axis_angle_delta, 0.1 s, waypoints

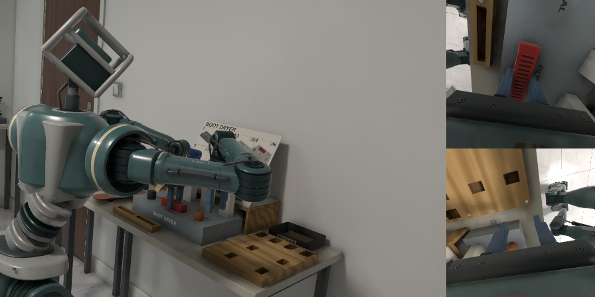R 375 -261 158, -1 0 -100, -100 7 1, 50. L 452 -5 82, 0 0 -100, 100 -7 0, 28. Base. Camera -580 -1017 538, 78 61 -16, 63 -77 11

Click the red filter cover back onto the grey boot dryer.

right position: 0.2 0.0 -0.1; rotation: -0.97 0.10 0.24 0.2
left position: 0.0 0.0 -1.4; rotation: 0.50 0.85 -0.16 0.3; gripper: 0.0
base: 0.0 -0.1 0.0
